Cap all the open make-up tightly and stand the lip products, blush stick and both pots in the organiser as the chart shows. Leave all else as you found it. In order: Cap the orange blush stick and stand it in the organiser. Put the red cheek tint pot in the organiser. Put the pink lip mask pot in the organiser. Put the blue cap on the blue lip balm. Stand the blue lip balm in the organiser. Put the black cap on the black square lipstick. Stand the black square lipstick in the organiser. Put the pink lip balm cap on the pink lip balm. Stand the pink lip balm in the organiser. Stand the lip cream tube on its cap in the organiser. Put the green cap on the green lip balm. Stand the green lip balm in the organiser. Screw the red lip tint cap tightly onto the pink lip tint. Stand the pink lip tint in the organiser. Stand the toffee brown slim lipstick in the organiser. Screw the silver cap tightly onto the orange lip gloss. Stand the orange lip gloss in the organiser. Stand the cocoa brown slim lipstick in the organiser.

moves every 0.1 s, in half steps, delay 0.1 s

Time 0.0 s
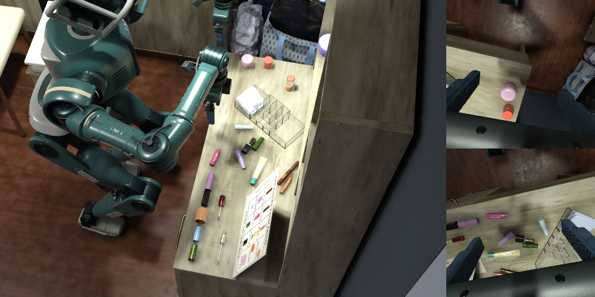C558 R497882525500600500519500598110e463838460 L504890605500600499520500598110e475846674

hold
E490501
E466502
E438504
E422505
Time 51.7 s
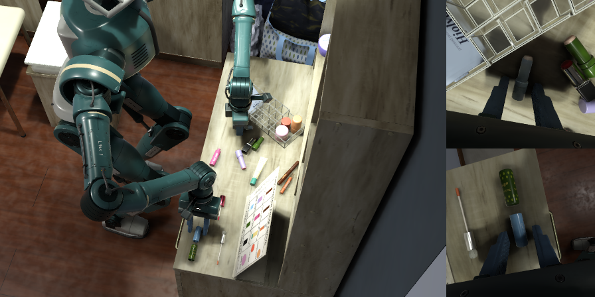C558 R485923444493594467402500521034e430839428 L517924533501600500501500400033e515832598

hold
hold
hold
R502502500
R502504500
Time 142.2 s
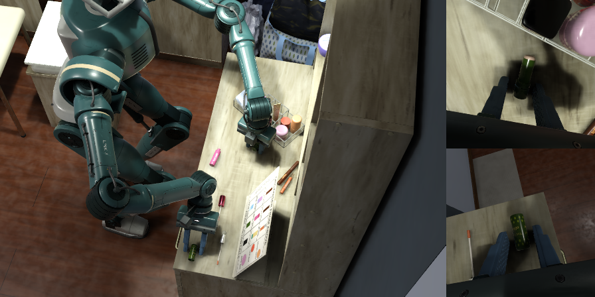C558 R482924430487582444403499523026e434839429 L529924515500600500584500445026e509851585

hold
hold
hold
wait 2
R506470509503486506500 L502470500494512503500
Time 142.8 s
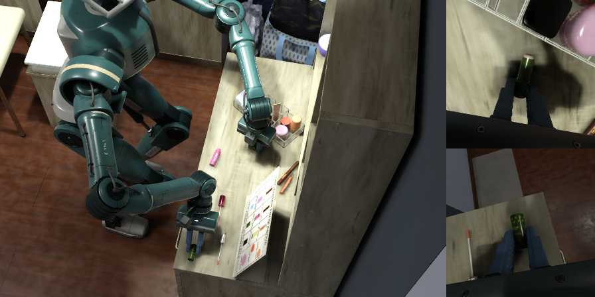C558 R482924430487582444403500523018e434839429 L529924515500600500584500445018e509851585

R512442522509470515500 L500442500489526504500
R519442543515446526500 L494440503478546504500
R526458560521424535500 L487458507470566504500
R534466571522412539500e523480504 L484470513464576501500
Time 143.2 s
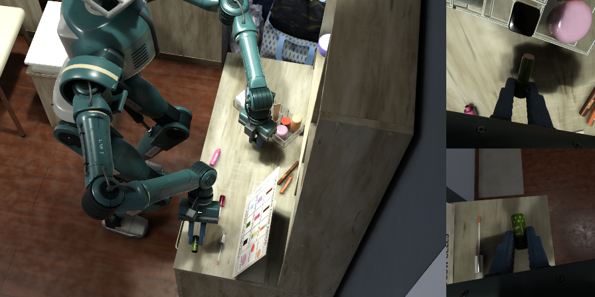C558 R485915436492585448401485492018e432836428 L528914515496599489567494426018e514847596

R535470575519410537500e530478508 L479476518463576497500
R533472575517408533500e532478508 L476480523460574492500
R533472575516406531500 L474484525459574488500
R535472575514404528500 L475486527456572482500
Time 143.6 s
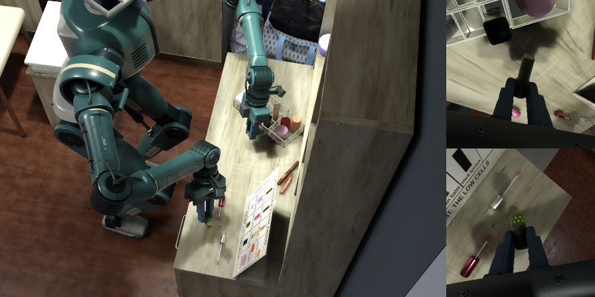C558 R492908452500591458436468430018e439831430 L524909519488593465517467407018e516851615

R535474575511404526500 L475490527455568478500
R533474575510402522500 L475494527454566474500
R533474575508402521500e533476514 L475494527454564470500
R533474575505402517500e538474519 L473494528451560467500
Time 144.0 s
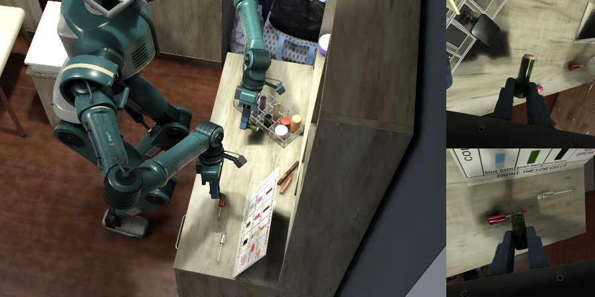C558 R499902468510595470505469405018e447828433 L518906525480580443464440428018e512859632

R535472577503402514500e536476517 L475494529448558461500
R533474577500400512500e539480521 L475494529447554457500
R533474577498400509500e539482523 L477492527449548457500
R533474577497400505500e535484522 L484482513456538460500
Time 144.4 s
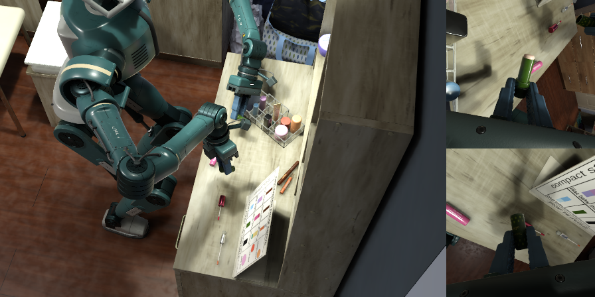C558 R507896485518597481571474435018e455823437 L513905532474561425425439476018e504868646

R533474577496400503500e536484526 L494474499465530468500
R533474575492400502500e536480528 L499482496480516481500
R535474577491400496500e537482532 L500494498493506493500
R534474579488400492500e534484530 L500500500
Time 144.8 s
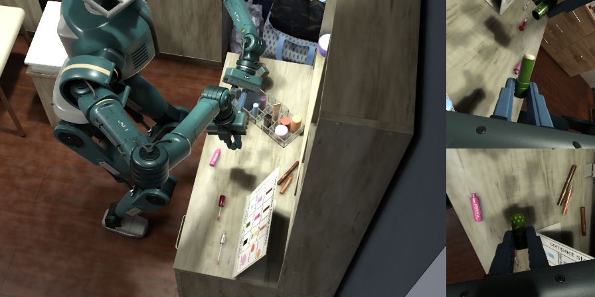C558 R514891502526596493597474502018e463819443 L512901533471550418412452502018e501872648

R529478576488404490500e535488534
R519490568488424492500
R511502555491446494500
R503508536495466495500
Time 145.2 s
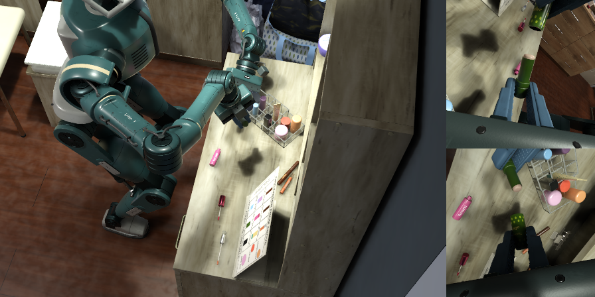C558 R519887516532595503578472556018e469817449 L512901533471549418412452502018e501872648

R500504520497480496500
R500502510500490498500
R501500504
hold
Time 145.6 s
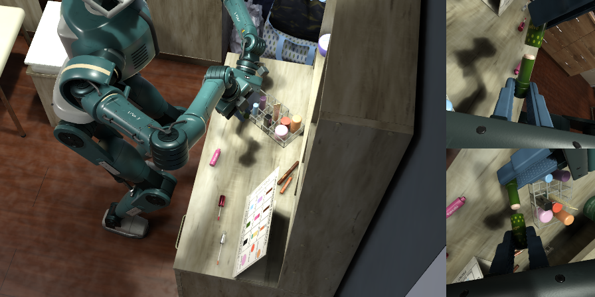C558 R519888522534594507565471570018e472818451 L512901533471550418412452502018e501872648

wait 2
R500502500 L500498498
L502498498
R498504502 L502498498
L502498498
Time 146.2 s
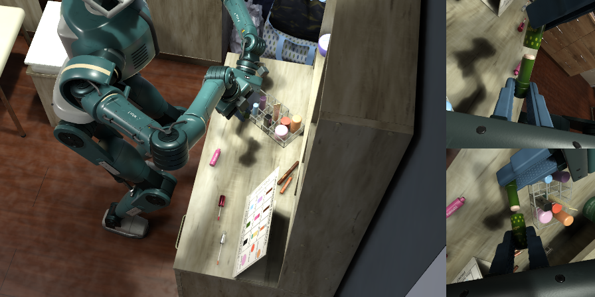C558 R520888521534594507565471570018e472818451 L512901532471550418412452502018e501872648

R496504503 L502496498
R497506505 L503494495
R497506505 L503494495
R497506505 L503494495
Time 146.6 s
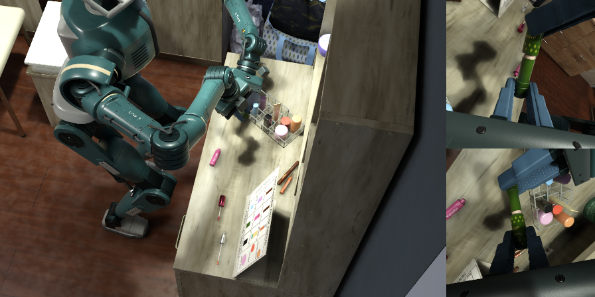C558 R519889522534594507565471570018e472818451 L512900532471550418412452502018e502872647

hold
R498502502500500502500
R500500500
hold
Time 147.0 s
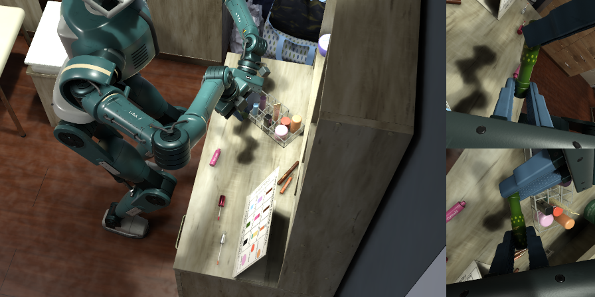C558 R519890523533594507566471570018e473818452 L513899531471550418412452502018e502871646

R498502500 L500500500
R497508507 L503494495
R494512511 L506488489
R494512509 L508486488
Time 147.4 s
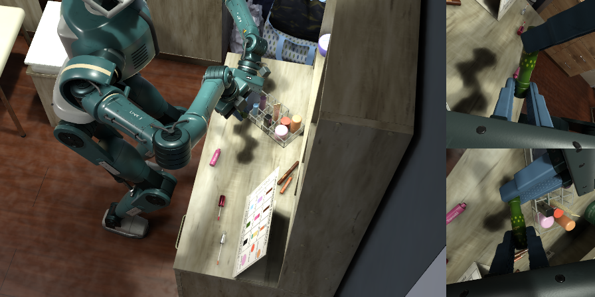C558 R518891524533594507566472570018e474819453 L513898530471550418412452502018e503871645

R495508507 L504490491
R495508507 L505492493
R494510509 L504490491
L504488491
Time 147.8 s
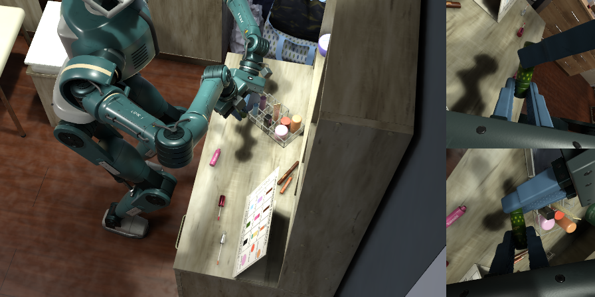C558 R518892525534594506566472570018e474819453 L514898529470551419412452502018e504870644

hold
R497504505 L503490495
R498500502502498502500 L502494498
L500496500
L502498500
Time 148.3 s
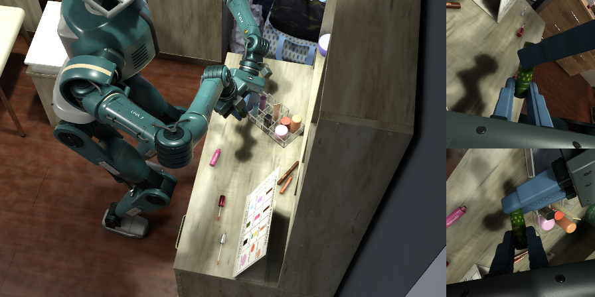C558 R517892525534594507566471570018e474819453 L513897529471550419412452502017e503870645

R500502500
R500502500
R500502500500500502516
hold
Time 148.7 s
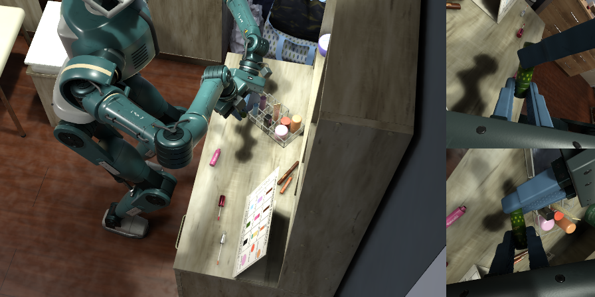C558 R518892525534594507565471570018e474819453 L514897529471550418412452502017e503871645

hold
hold
R500500500502500502500
R500498500512496512500
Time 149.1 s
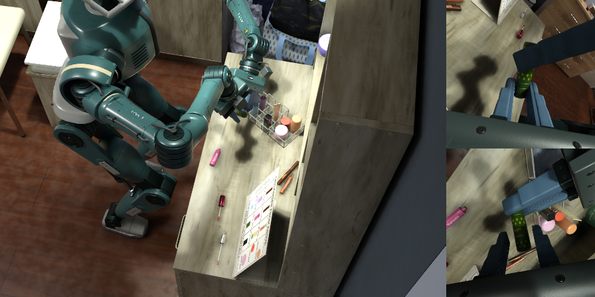C558 R518892525533594507566472570034e474819453 L514897529471549418412452502017e503871645

R500496500523490522500
R500496498528488527500
R500496498528488529500
R500498498528488529500
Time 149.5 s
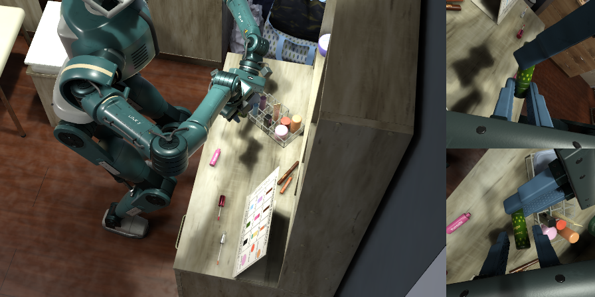C558 R517892525519596522566471570034e471823449 L514897529471550418412452502017e503871645

R500498498526488528500
R500498500526488528500
R502498500528488529500
R502500500528488529500
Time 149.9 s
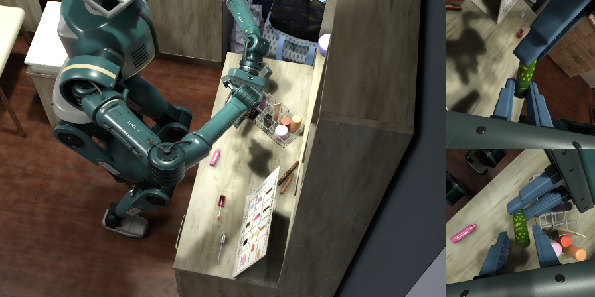C558 R517891524493590544566472570034e470832447 L514897529471550418412452502017e503871645

R500500498528488529500
R500500500526488530500e515530515
R500500500525488526500
R500500500515492515500
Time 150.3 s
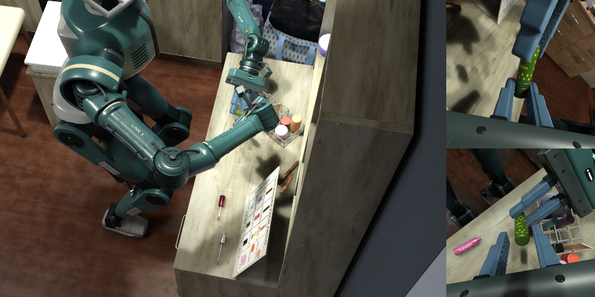C558 R518891524470575559566472570034e473839450 L514897529471550418412452502017e503871645

R500500500505496507466
R500500500500500502500
hold
hold
